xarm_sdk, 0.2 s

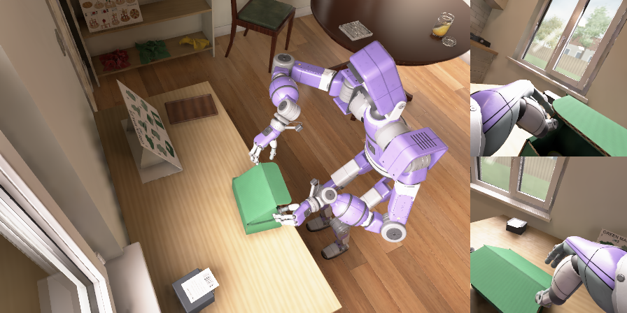R 513 -88 221, 11 28 -95, 99 6 13, 57, tips 15 11 125, 24 82 126, 6 83 125, -10 40 66. L 541 114 115, 83 -43 -36, -54 -79 -29, 0, tips 20 -38 123, 24 -54 126, 5 -48 124, -11 -43 55. Base. Camera 969 649 1377, -24 -55 -80, -93 37 3
right.set_servo_cartesian([513.5, -88.0, 221.4, 172.1, -15.4, 95.5])
right.set_gripper_position(502)
right.move_thumb(15.1, 11.0, 124.5)
right.move_index(24.0, 82.3, 125.6)
right.move_middle(6.2, 82.9, 125.3)
right.move_ring(-10.0, 40.2, 65.7)
left.set_servo_cartesian([540.8, 113.9, 114.6, -141.9, -62.4, -68.9])
left.set_gripper_position(0)
left.move_thumb(20.3, -37.6, 123.4)
left.move_index(24.3, -54.5, 125.5)
left.move_middle(5.5, -47.7, 123.9)
left.move_ring(-10.7, -43.3, 55.4)
base.move(0.0, 0.0, 0.0)

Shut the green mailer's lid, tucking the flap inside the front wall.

right.set_servo_cartesian([514.6, -51.1, 219.3, 177.9, -9.0, 101.4])
right.move_thumb(15.2, 10.9, 124.5)
right.move_index(24.0, 82.5, 125.6)
right.move_middle(6.1, 82.5, 125.3)
right.move_ring(-10.0, 40.4, 65.4)
left.set_servo_cartesian([541.3, 113.9, 113.8, -142.1, -62.4, -69.1])
left.move_thumb(16.5, -56.0, 115.9)
left.move_index(21.4, -42.6, 120.9)
left.move_middle(5.4, -41.8, 120.5)
left.move_ring(-10.3, -42.8, 55.8)
base.move(-0.1, 0.0, 0.0)
